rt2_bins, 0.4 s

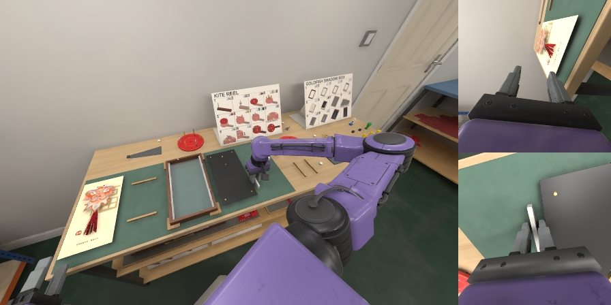R 337 -438 17, 0 0 -100, 42 91 0, 20. L 514 263 75, 91 -40 -12, -11 5 -99, 54. Base. Head -43 45. Camera 109 -55 622, 52 -48 -71, -68 -73 0

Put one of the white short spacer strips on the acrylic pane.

0 128 128 128 128 128 128 255 128 128 128 128 128 128 108 128 128 128 128 128
